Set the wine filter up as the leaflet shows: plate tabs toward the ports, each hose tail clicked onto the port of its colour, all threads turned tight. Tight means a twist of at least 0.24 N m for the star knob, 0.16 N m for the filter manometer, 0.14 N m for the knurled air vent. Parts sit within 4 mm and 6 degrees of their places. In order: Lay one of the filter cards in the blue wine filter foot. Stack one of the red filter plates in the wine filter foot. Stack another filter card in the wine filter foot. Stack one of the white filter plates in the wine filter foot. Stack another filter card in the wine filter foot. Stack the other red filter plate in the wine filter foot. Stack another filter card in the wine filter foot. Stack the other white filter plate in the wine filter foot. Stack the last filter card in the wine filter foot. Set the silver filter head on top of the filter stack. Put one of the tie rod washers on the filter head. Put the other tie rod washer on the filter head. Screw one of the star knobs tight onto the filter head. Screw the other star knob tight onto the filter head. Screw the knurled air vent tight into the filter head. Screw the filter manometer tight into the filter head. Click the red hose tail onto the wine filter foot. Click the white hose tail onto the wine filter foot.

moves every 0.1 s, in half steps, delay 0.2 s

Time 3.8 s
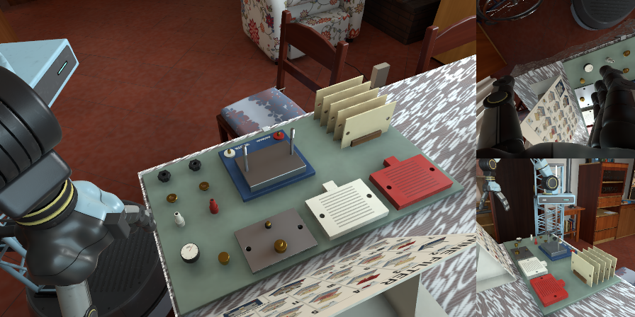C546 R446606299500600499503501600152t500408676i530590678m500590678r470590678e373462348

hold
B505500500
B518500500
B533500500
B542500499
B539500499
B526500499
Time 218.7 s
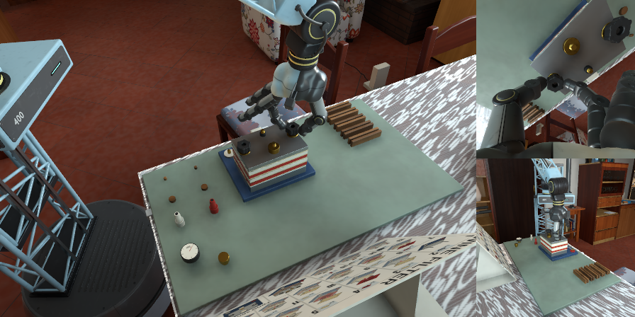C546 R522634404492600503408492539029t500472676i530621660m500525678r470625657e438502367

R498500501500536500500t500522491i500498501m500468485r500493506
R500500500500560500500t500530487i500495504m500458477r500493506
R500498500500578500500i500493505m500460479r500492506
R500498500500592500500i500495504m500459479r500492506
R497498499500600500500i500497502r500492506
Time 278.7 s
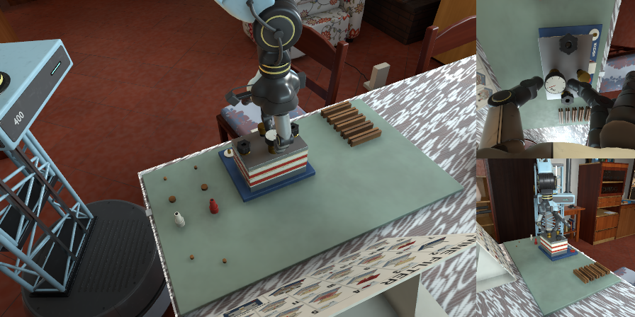C546 R509629392499600505473495596043t500465676i530624657m500531678r470622660e427481384

R498498501500520500500t500510497i500497502m500484495r500501499
R498500501500538500500t500521492i500493506m500468487r500498502
R500500500500562500500t500530488i500493506m500458479r500494505
R500498500500582500500t500528489i500492506m500460481r500492506
R498498501499596498500t500529489i500492506m500459481r500492506
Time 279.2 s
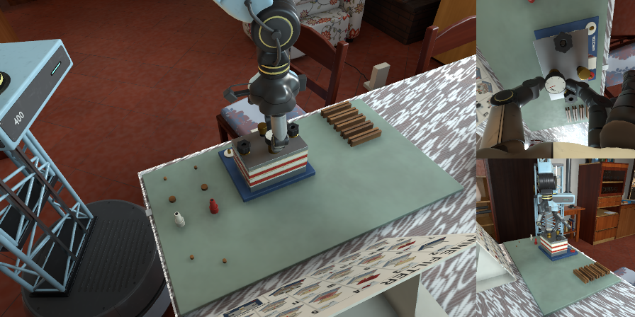C546 R509629392500600505491495599035t500469675i530620660m500527677r470620662e427480386

R498498501499602498500t500528489i500492506r500493505e497488557
R498498501502604499500i500492505r500493505
R501498502502604499500i500492505r500494504
R501498502500604500500i500492505
R501498502498602501500i500492505r500499500
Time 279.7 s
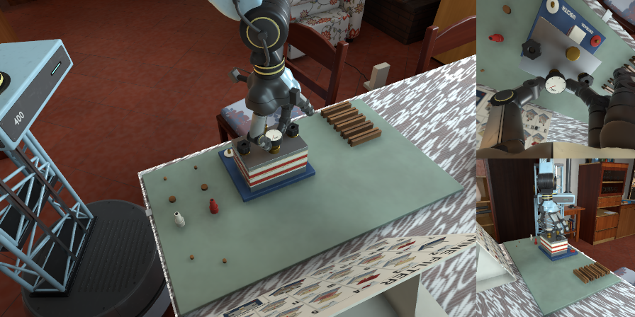C546 R509629392505600504570493571035t500470675i530608669m500527677r470609670e426478397

R501498502500600500500i500493504m500460481r500499500e502502572
R501498502499600498500t500527490i500496502r500498501
R501498502499600498500i500498501r500495503
R501498502500600500500i500498501r500494503
R503498501500600500500
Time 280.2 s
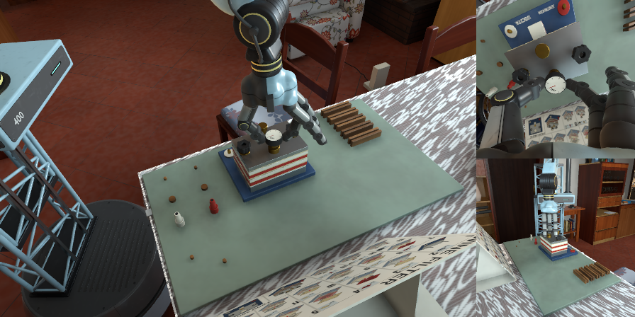C546 R509629392507600499599493489035t500470675i530599675m500527677r470605672e427478414

R502498499497600499500
R501498502497600499500m500460482r500497501
R503498501499600498500
R502498499500600500500i500499500r500497501
R502498499500600500500
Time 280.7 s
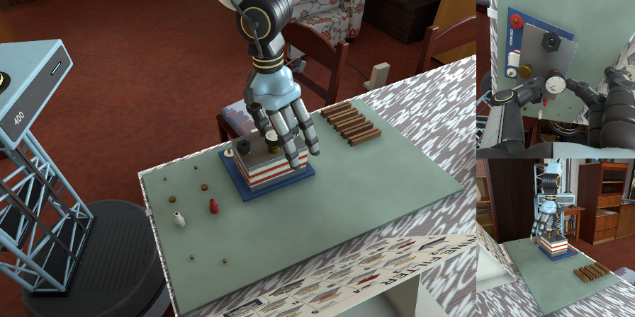C546 R509629392504600495554494416035t500470675i530598676m500527677r470598675e429483430

R502498499500600500500
R502498499500600500500i500498501m500461482r500499501e511538559
R502498499498600501500
R502498499498600501500t500526491m500462483
R500498500500600500500i500499500r500499500
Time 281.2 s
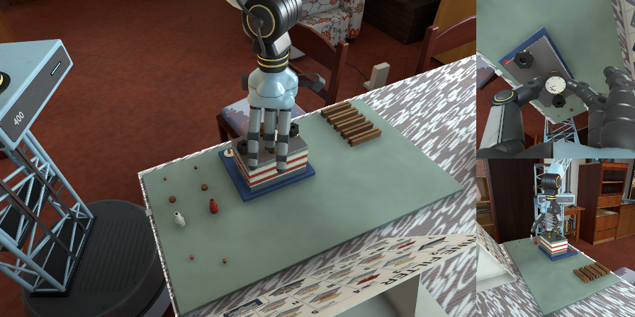C546 R509629392499600495469495405035t500470675i530596676m500527677r470596676e432491444

R499498498500602500500
R499498498500602500500t500525491m500462483
R499498498500600500500m500463484
R499498498500600500500e511536530
R499498498500600500500
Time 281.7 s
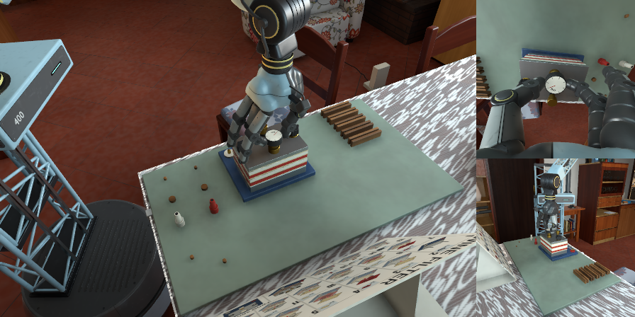C546 R509629392495600498407495465035t500470675i530594676m500527678r470594676e435500454

R500498500500596500500t500524491m500464484
R497498499500592500500
R497498499500578500500e505526520
R498498501500562500500
R498498501500538500500
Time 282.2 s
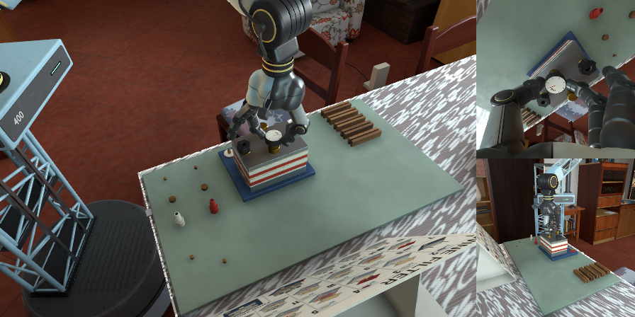C546 R509629392495600503412495547035t500470675i530594676m500527678r470594676e437508460

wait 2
Rt500521493m500469488
Rt500509498m500486496
R498498501500496500500t500499500m500500501
R498498501500494500500m500501500
R500498500500480500500
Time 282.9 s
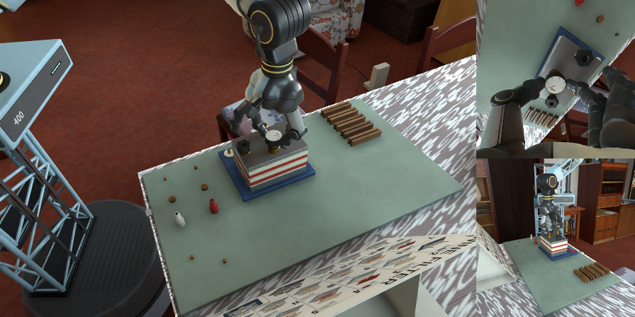C546 R509629392496600504425495566035t500469676i530594676m500528678r470594676e437511463

R500500500500462500500t500500499m500501499
R500500500500438500500t500499499m500502499
R500500500500420500500t500495500i500507497m500506500r500507497e495480485
R500498500500408500500t500494500i500518490r500518490
R499500498498402501500t500496500i500520489r500520489
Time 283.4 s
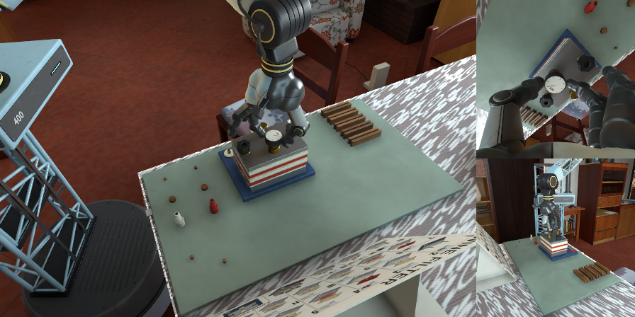C546 R509629392495600503410495544040t500466675i530594676m500530678r470594676e437508461

R499498498498400501500i500518488r500518488
R500500500500400500500i500514490r500514490
R501498502500400500500i500510492r500510492e489468474
R500498500500402500500t500501500
R499500503500402500500
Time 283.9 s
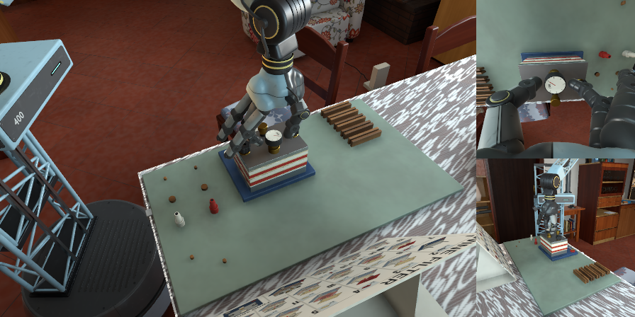C546 R509629392495600498408494461050t500462675i530618663m500535678r470618663e435501454

R500500500500400500500i500501499r500501499
R499500498500398500500i500501499
R500498500500398500500
R498498501500398500500i500502498
R497498499500398500500r500502498e488468453
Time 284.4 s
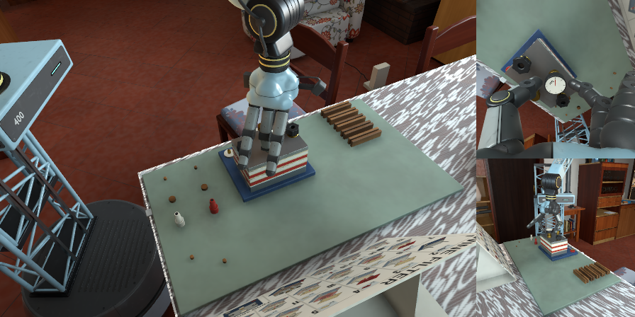C546 R509629392499600494472494404050t500462675i530623658m500535678r470624658e432492445

R497498499500398500500
R500500500500398500500
R502500499500398500500
R499500498500398500500
R497498499500398500500
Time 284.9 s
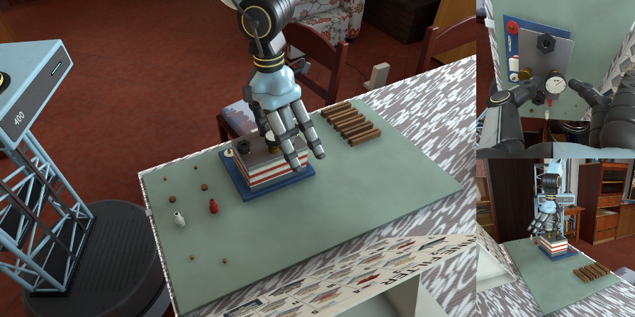C546 R509629392504600495559493419049t500462675i530623659m500535678r470623659e429483432

R499498498500398500500
R502500499501398502500
R500500500501398502500
R500498500503398501500
R499498498502398499500e498496436
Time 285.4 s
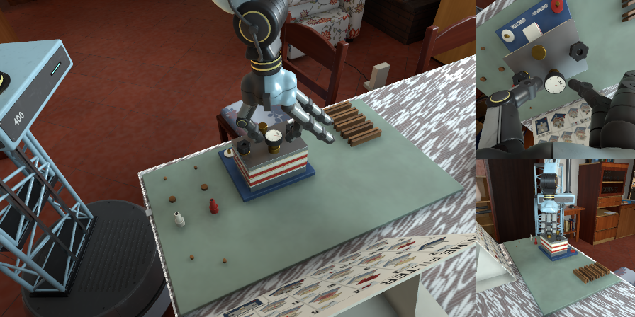C546 R509629392507600499600493497049t500462675i530623659m500535678r470623659e427479415

R499500498500398500500
R498502501500398500500
R500502500501396502500
R501500497501398502500
R502500499500404500500
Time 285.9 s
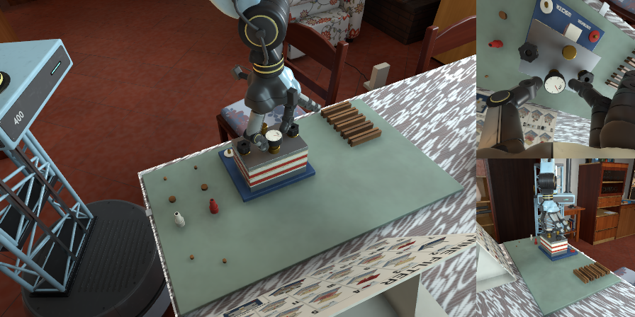C546 R509629392505600504564494577049t500462675i530623659m500535678r470623659e426478399

R500500500502420499500
R499500498500438500500
R499500498500460500500
hold
hold
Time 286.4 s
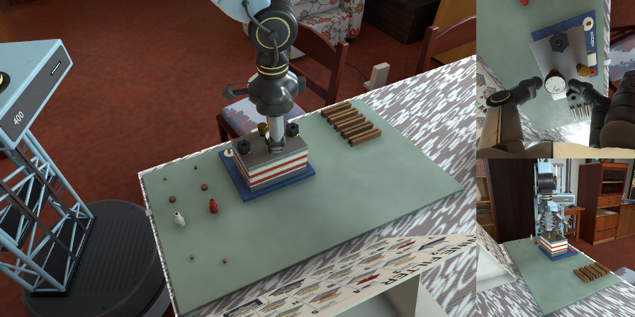C546 R509629391501600505492495600049t500462675i530623659m500535678r470623659e427480387

R500500500
hold
Rt500501500i500502498m500498500r500502498
Rt500505500m500495500
Rt500508500
Rt500504500m500495500
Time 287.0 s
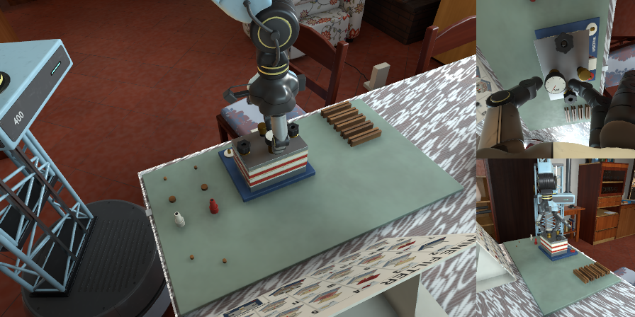C546 R509629392500600505484495599048t500463675i530623659m500534678r470622659e427480386

R500500500500502500500t500504500m500495500
Rt500499500
R500500500500506500500t500506499i500502498m500490498r500502498
R500500500500520500500t500518494i500499501m500474490r500499501
R500500500500538500500t500529489i500495504m500460481r500495504
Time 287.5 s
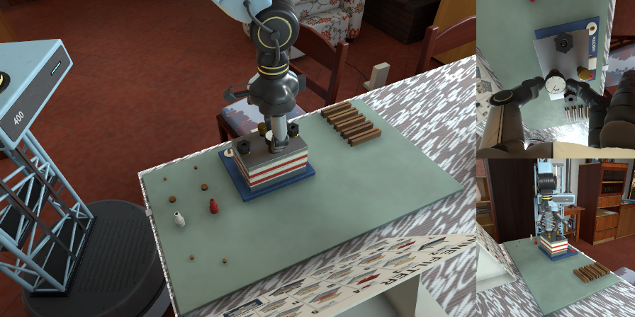C546 R509629392500600505485495599039t500467676i530622659m500529678r470622660e427480386

R500500500500562500500t500530488i500492506m500458479r500492506
R500498500500580500500i500491507m500457479r500491507e500492545
R500498500500594500500t500529489i500492506r500492506
R501498502500600500500i500492505r500492505
R501498502500604500500i500494504m500458480r500496503
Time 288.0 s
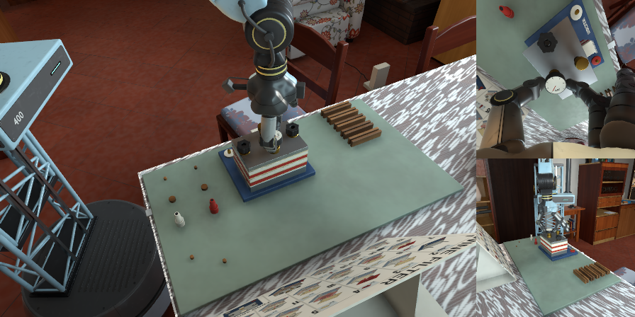C546 R509629392503600505533494594034t500470675i530614666m500527677r470613666e427479392

R501498502500606500500i500495503r500497502
R501498502499606498500t500528489i500494503r500496502
R500498500499602498500i500496502m500459480r500499501
R500498500499602498500i500496502r500499501e504506572
R503498501500602500500i500495502r500498501
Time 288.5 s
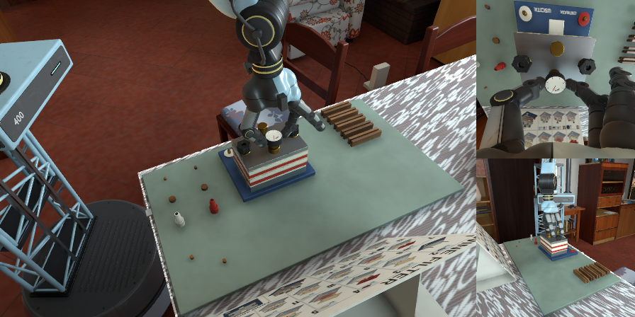C546 R509629392506600502595493530034t500470675i530603673m500527677r470605672e427478406

R503498501500602500500r500500499
R503498501500600500500
R502498499499600498500i500496502r500506496
R502498499499602498500
R502498499499602498500e509528572
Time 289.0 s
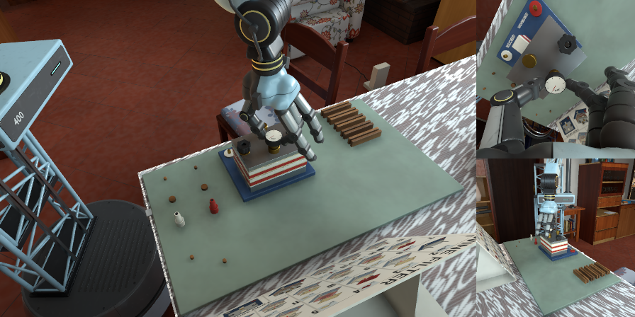C546 R509629392505600497583494444034t500470675i530597675m500527677r470601675e428480423

R502498499498602501500
R502498499498600501500
R502498499500600500500
R500498500499602498500
R500498500500602500500
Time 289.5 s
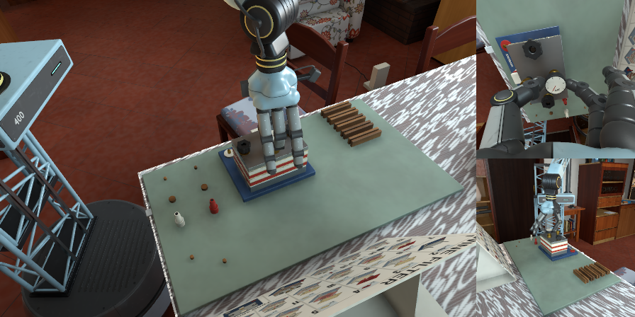C546 R509630392501600494508494400034t500470675i530595677m500527677r470602674e431487439

R500498500498602501500
R500498500500602500500e514542547
R499498498500602500500
R499498498500600500500
R499498498500600500500
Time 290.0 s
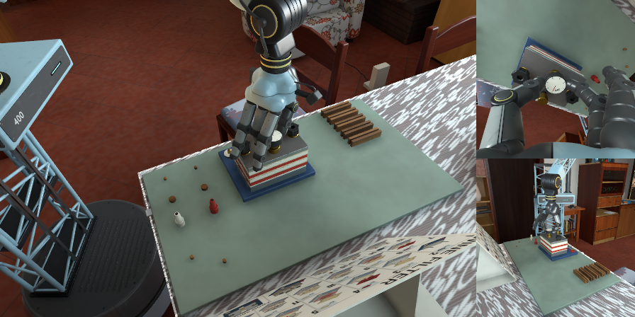C546 R509630392496600496427495432034t500470675i530594677m500527677r470602674e434497451

R500498500500600500500
R500498500500600500500e509536527
R498498501500596500500
R498498501500588500500
R500498500500572500500
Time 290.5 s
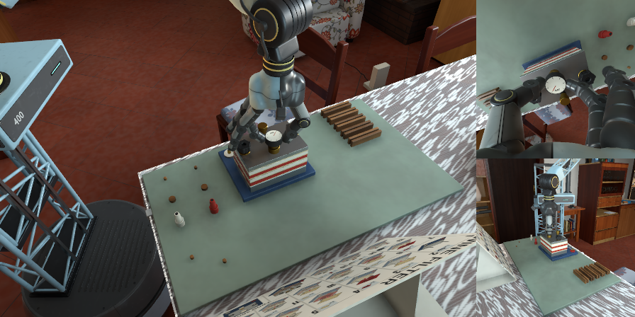C546 R509630392495600501401495514034t500470675i530594677m500527677r470602674e436506458

R498498501500554500500e504518513
R499498503500530500500
hold
R498498501
R499498503
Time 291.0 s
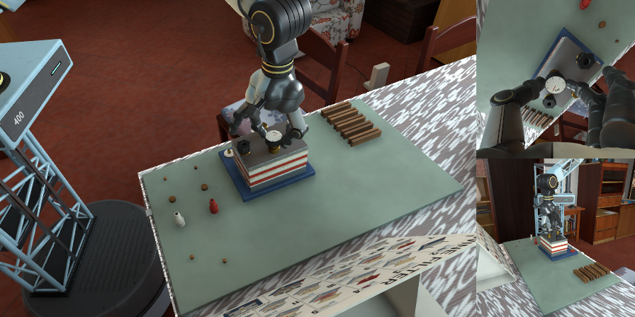C546 R509630392496600503420494559034t500470675i530594677m500527677r470602674e438511462

hold
Rt500514496m500478493r500503498
R498498501t500501500m500499500r500501500
Rt500499500m500501500
hold
R500500500500488500500t500500499
R500500500500468500500t500500499i500502499m500501500
R500500500500446500500t500496500i500507497m500506500r500505497
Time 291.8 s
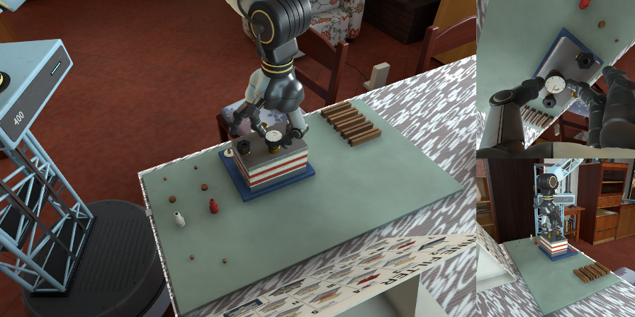C546 R509630392496600504419494559039t500467675i530594677m500529678r470602674e437511462

R500498500500424500500t500494500i500517491m500507500r500513491e496480487
R500498500500410500500t500494501i500519489r500515489
R499500498500402500500t500497501i500516490m500502500r500510493
R499500498500400500500t500500501i500512491r500510492
R500498500498398501500i500510492r500508493
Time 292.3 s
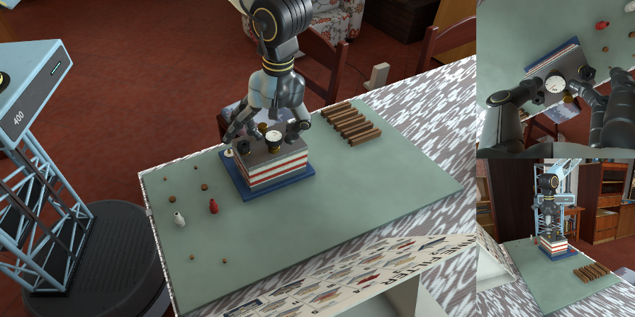C546 R509630392495600501401495512050t500462675i530609669m500535678r470613667e437506459

R501498502498398501500t500501500i500507493e488468477
R498500501500398500500
R499500498500398500500i500502498r500502498
R499498498500398500500i500505496
R498498501500400500500i500505496
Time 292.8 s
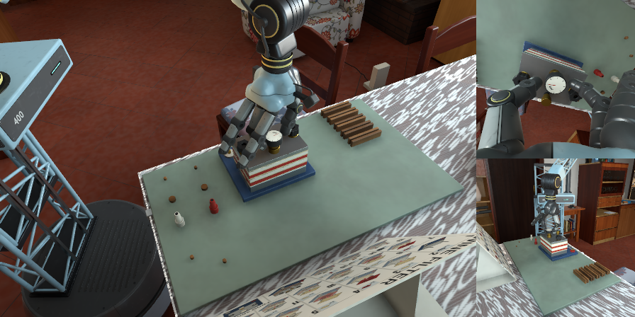C546 R509630392496600496429494430050t500462676i530621660m500536678r470623658e434498452

R498498501500400500500e486464458
R500500500500398500500
R500500500500398500500
R500500500500398500500
R499498498500400500500
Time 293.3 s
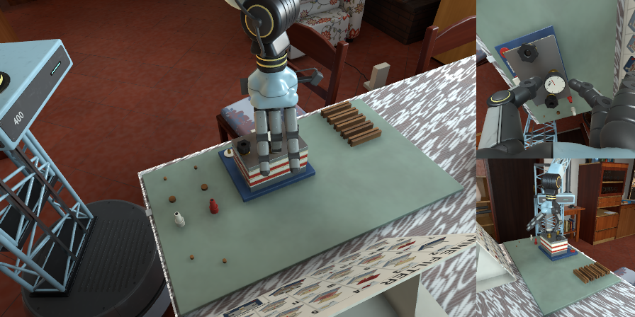C546 R509630392501600494512494401050t500462676i530624658m500536678r470624657e431488441

R500498500500400500500
R500498500500398500500
R497500499501398502500
R499500498501400502500e495486436
R499500498500400500500
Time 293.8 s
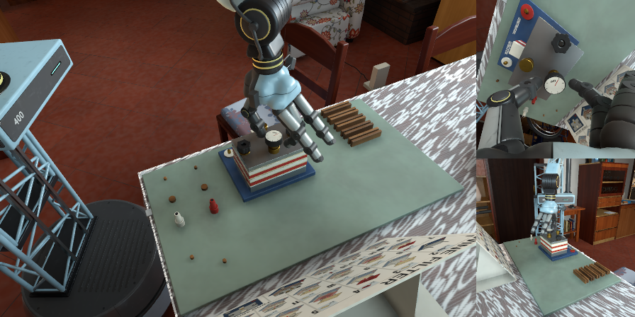C546 R510629392506600496585493448050t500462676i530623658m500536678r470625657e428481425

R500500500502398499500
R499498498503398501500
R501500497501398502500
R500500500500398500500
R498500501500396500500e499504445
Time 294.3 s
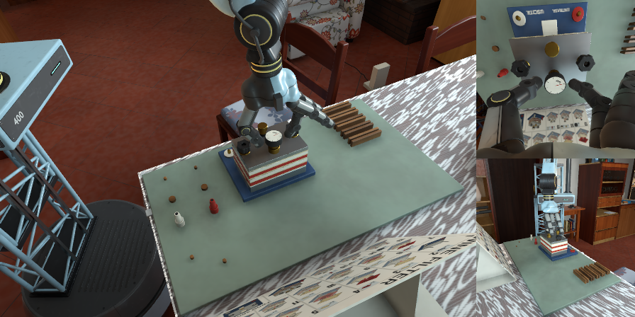C546 R509629392507600502594493535050t500462676i530623658m500536678r470625657e427478408

R499500498500396500500
R502502499501394502500
R502500499501396502500
R500498500501400502500
R498500501500412500500
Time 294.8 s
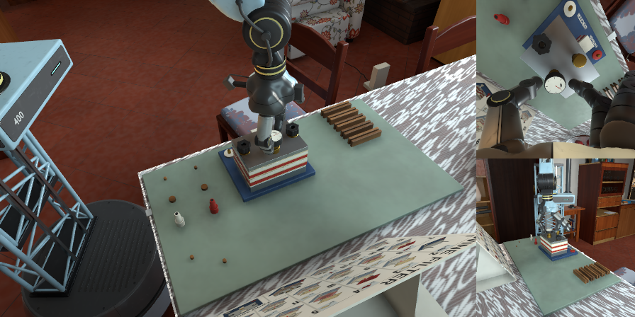C546 R509629392503600505528495596050t500462676i530623658m500536678r470625657e427479393

R500500500502428499500
R501500497502450499500
R502500499500476500500
hold
R499500503500500500500
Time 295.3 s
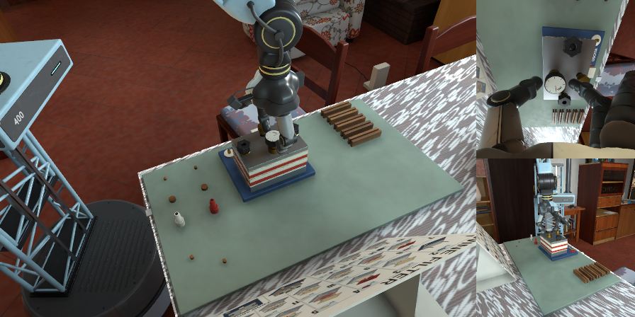C546 R509629392499600505459495591050t500462676i530623658m500536678r470625657e427482382

hold
hold
Rt500501500
Rt500505500m500496500
R500500500500502500500m500492500
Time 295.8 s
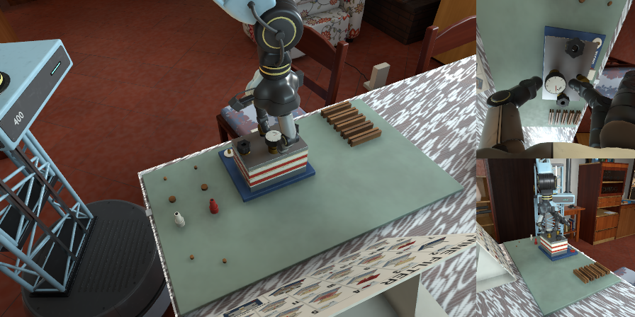C546 R509629392498600505456495590050t500462676i530623658m500536678r470625657e427482382

Rt500505500m500495500
R500500500500502500500t500505500m500495500
R500500500500504500500t500501500m500495500
R500500500500520500500t500510497i500499500m500484495r500497503
R498500501500538500500t500521492i500496503m500468487r500493506
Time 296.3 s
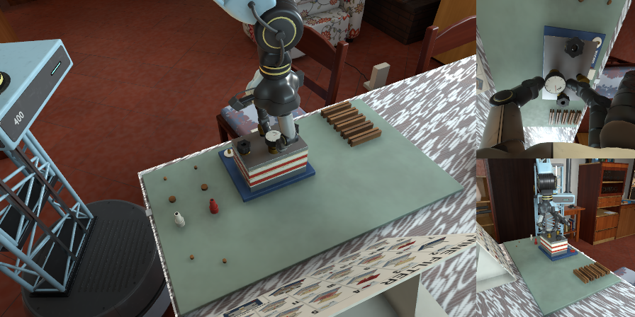C546 R509629392498600505457495590040t500467676i530623658m500530678r470625657e427482382

R500500500500562500500t500530488i500493506m500457479r500493506e499490534
R500498500500582500500i500493505m500459480r500492506
R500498500500596500500t500529489i500495504m500458480r500492506
R500498500500604500500i500495503r500492506
R500498500500606500500i500493504r500492505
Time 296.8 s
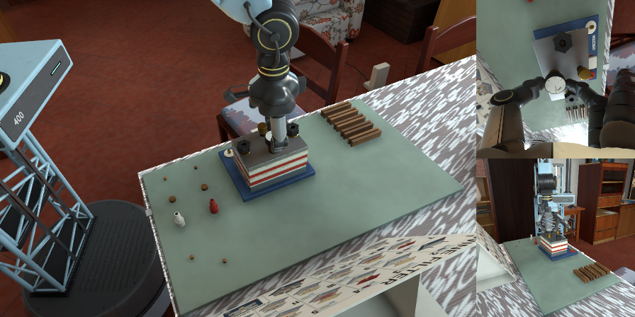C546 R509630392501600506496494600035t500469675i530615666m500527677r470618663e427480388

R500498500500606500500i500495503r500492505
R500498500500604500500t500528489i500493504m500459481r500492505
R500498500500604500500i500493504r500492505
R501498502499604498500m500460481r500492504e501498573
R501498502499602498500i500495502
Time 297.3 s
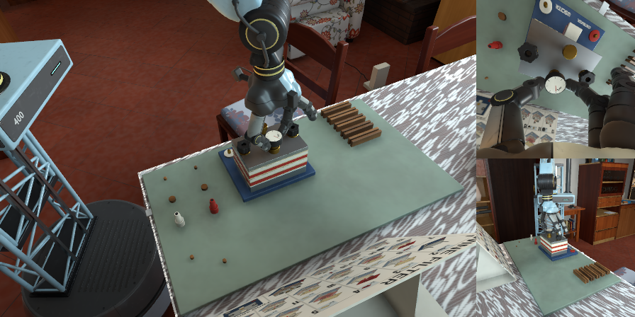C546 R509630392505600504577494563034t500469675i530606671m500527677r470606671e427478401

R501498502500600500500
R501498502500600500500i500496501r500496502
R501498502500600500500i500496502
R501496502497600499500
R501498502498600501500
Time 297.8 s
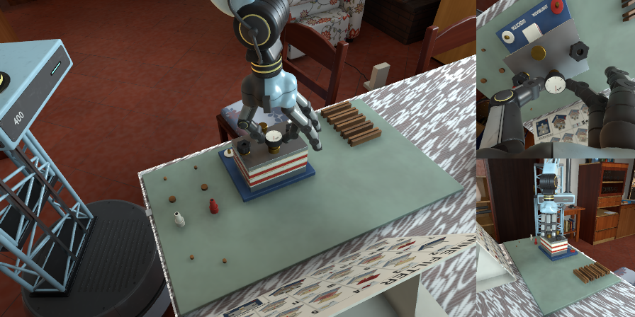C546 R509630392506600499597494478034t500469675i530598675m500527677r470597675e428479418

R500498500500600500500
R502498499500600500500e509528567
R502498499499600498500
R501498502497600499500
R500496500500600500500
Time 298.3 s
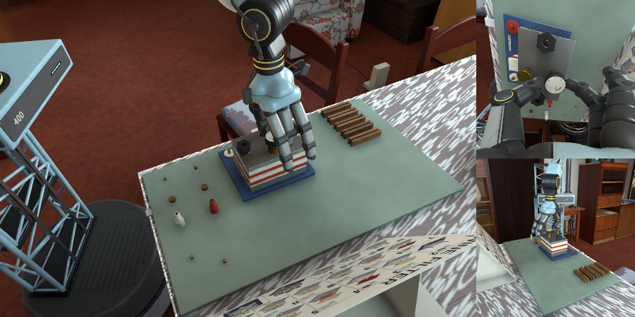C546 R509630392503600495544494410034t500469675i530595676m500527677r470594677e430485434

R502498499500600500500
R502498499500600500500
R500496500500600500500e512542547
R500498500500600500500
R500498500500600500500
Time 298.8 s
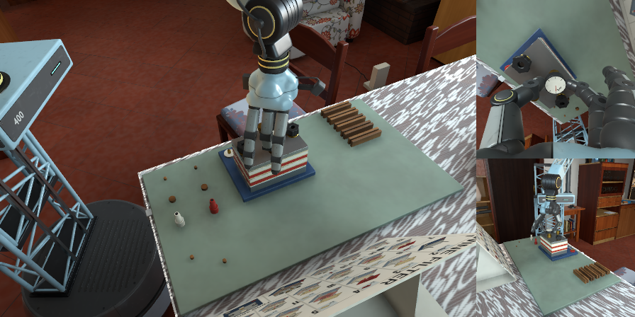C546 R509630392498600495458494409035t500470675i530595677m500527677r470594677e433494448

R500498500500594500500
R500498500500586500500
R499498498500574500500
R499496498500566500500e507526519
R500496500500562500500
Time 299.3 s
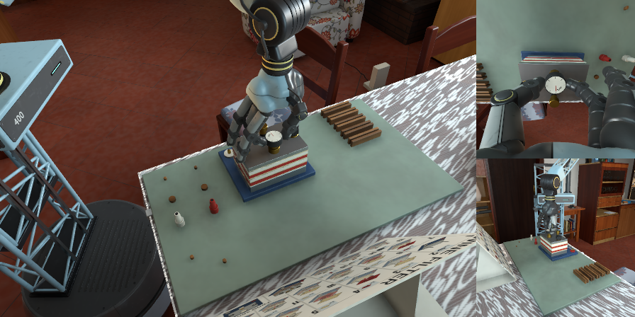C546 R509630392495600498404495471034t500470675i530595677m500527677r470594677e436503456

R500498500500560500500
R500496500500560500500
R500498500500560500500
R498498501500558500500
R497496499500554500500e503516514
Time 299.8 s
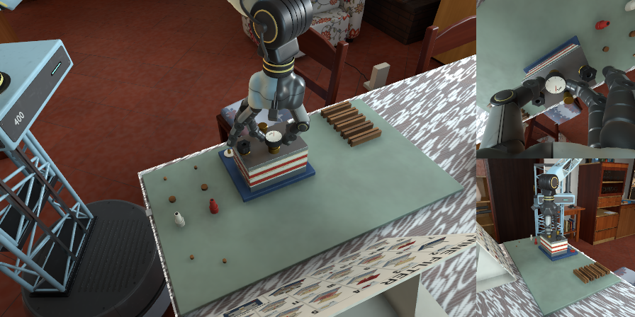C546 R509630392495600502404494526034t500470675i530595677m500527677r470594677e437508460

R498496501500538500500
R498496501500520500500
hold
hold
R497498499500500500500t500520494m500471489
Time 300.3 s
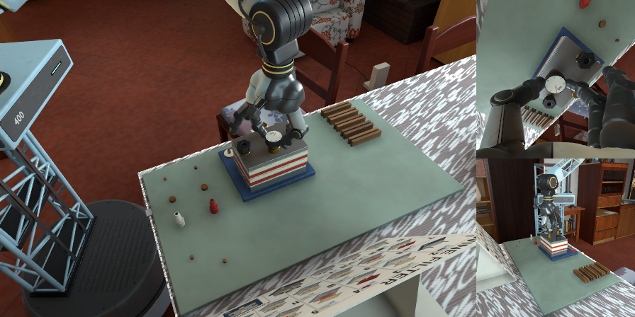C546 R509630392495600504420494560034t500469675i530595677m500527677r470594677e438512463

Rt500506499m500491498
R497498499500500500500t500499500m500500501
R497494499m500501500
R497476499t500500499
R494458496t500500499m500501499
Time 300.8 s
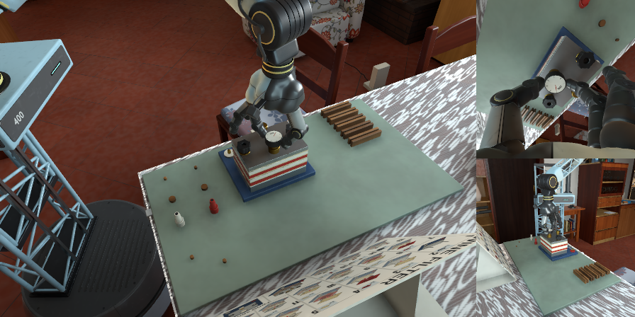C546 R509630392496600504420494559038t500467676i530595677m500528678r470594677e438511462

R472462485500498500500t500498499m500503499
R445484469500492500500t500495500i500511494m500506500r500511494
R419516453500488500500t500496501i500517491r500517491e488476493
R407536448500486500500i500520488m500504501r500517490
R402548446498486501500i500516489r500516489
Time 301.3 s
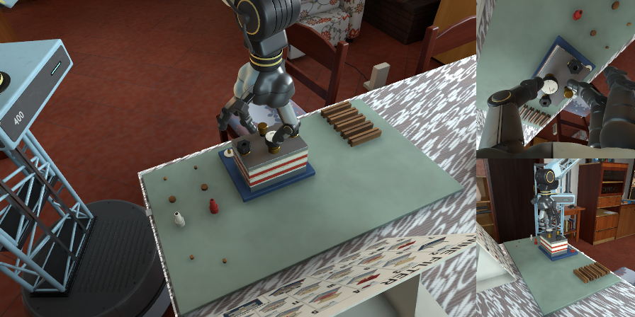C546 R502624388496600504418494557045t500465675i530599674m500532677r470599674e434505462

R404548445498486501500i500513490r500514489
R404550447499484503500i500510492r500512491
R409554451501484502500e516498465
R430562463500486500500
R454564476498488501500
